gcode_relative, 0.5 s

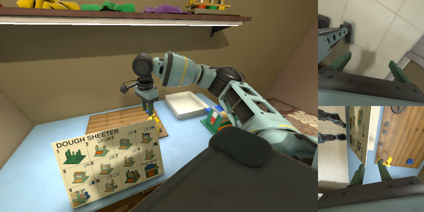R 457 -226 1131, -1 -1 -100, 100 10 -1, 39. L 14 323 417, -1 0 -100, 2 100 0, 110. Base. Camera 105 -49 1443, 67 -46 -59, -57 -82 0

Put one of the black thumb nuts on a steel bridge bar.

T1 G91 G1 X9.3 Y37.4 Z8.4 A0.2 B-0.2 C8.5 S38.7
